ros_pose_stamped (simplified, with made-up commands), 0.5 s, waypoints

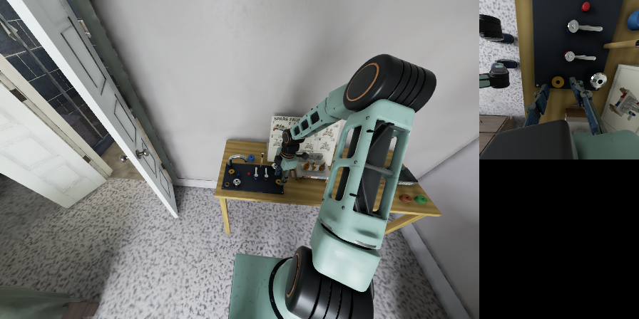R 507 -18 53, 1 0 -100, 94 34 1, 52. Base. Camera -2 143 739, 66 7 -75, 10 -99 0
pose: {position: {x: 0.5067, y: -0.0181, z: 0.0533}, orientation: {x: 0.574, y: 0.819, z: 0.003, w: 0.006}}
gripper: {position: 0.0524}
base: {forward: 0.0000, left: 0.0000, turn_left: 0.000}

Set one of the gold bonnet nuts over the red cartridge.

pose: {position: {x: 0.5036, y: -0.0177, z: 0.0287}, orientation: {x: 0.570, y: 0.821, z: 0.004, w: 0.000}}
